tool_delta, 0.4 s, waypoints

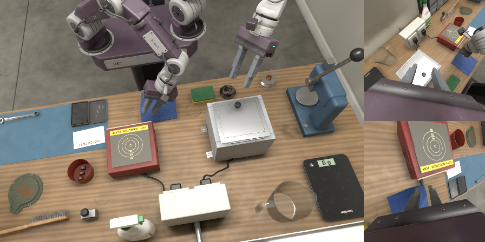R -171 919 512, -46 87 -16, -87 -48 -11, 27. L 144 704 496, -31 82 -48, -60 23 76, 46. Camera 1016, -4 89 45, 100 5 0

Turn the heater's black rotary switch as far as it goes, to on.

R494487535489499496500 L501500500
